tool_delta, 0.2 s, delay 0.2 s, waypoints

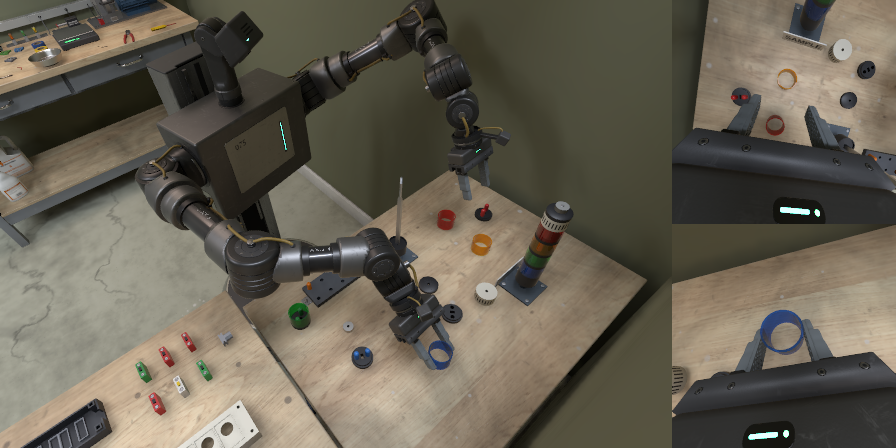R 158 812 350, 47 68 -56, -76 0 -65, 49. L 303 680 723, 25 92 -30, -77 0 -64, 62. Base. Camera 862, -6 73 68, 100 8 0

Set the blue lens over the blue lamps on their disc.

R479559437500500500498 L499500500 B500500501
